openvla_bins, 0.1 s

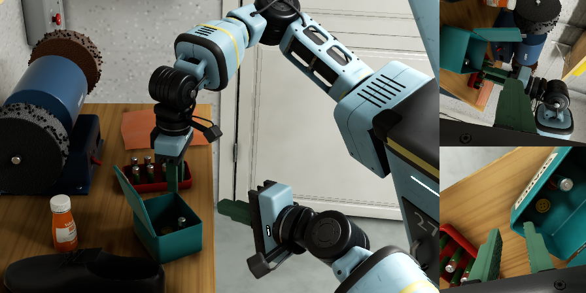R -90 70 1203, -2 86 51, -22 49 -84, 27. L 11 97 952, -72 -16 68, -14 -92 -36, 0. Camera 758, 2 -87 -50

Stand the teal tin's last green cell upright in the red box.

132 136 116 128 110 116 63 128 128 128 128 128 128 1
